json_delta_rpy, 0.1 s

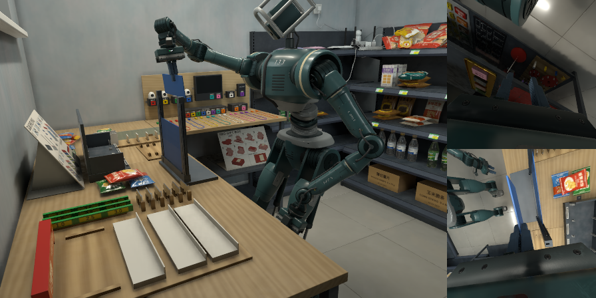R 504 -136 1185, -9 17 -98, 100 4 -8, 2. L 235 244 552, 45 -12 -89, -22 95 -24, 34. Base. Camera 897 1170 1274, -40 -87 -28, -90 43 -4

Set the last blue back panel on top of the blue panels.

{"right": {"position": {"x": 6.6, "y": 23.7, "z": 10.7}, "rotation": {"roll": -0.8, "pitch": -0.7, "yaw": -0.9}, "grip": 0.00}}
